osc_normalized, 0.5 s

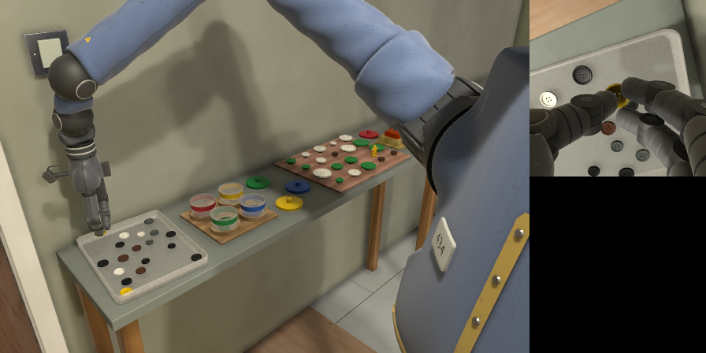R 754 -488 85, 0 -1 -100, 25 -97 1, 0, tips 0 -12 177, 15 12 178, -15 9 179. Base. Camera 387 376 612, -2 -90 -44, -100 4 -3

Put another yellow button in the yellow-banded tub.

[-0.457, -0.447, 0.096, -0.001, 0.007, -0.053, 1.00, 0.000, -0.008, 0.007, 0.000, 0.007, 0.007, 0.000, 0.006, 0.000, 0.000, 0.000, 0.000]
